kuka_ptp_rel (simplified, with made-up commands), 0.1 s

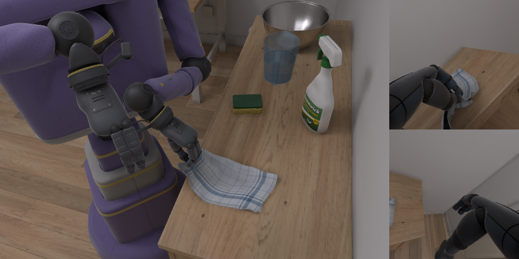R joints 101 14 -93 101 -120 86 -91, 504 -1 1093, 0 0 -100, 100 0 0, 83, tips 17 -11 104, 26 92 107, 7 92 107. L joints 20 12 -49 114 -28 -109 75, 422 138 880, 12 9 -99, -78 -61 -16, 0, tips 17 -34 105, 26 -41 107, 7 -41 107. Torso joints 388. Camera 913 -23 1492, -67 25 -70, 44 89 -9

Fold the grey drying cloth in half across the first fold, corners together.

R: PTP_REL {A1 0.00, A2 0.03, A3 0.00, A4 0.05, A5 -0.01, A6 0.01, A7 0.02}
L: PTP_REL {A1 1.86, A2 0.18, A3 3.57, A4 -0.54, A5 5.07, A6 -0.95, A7 -1.57}
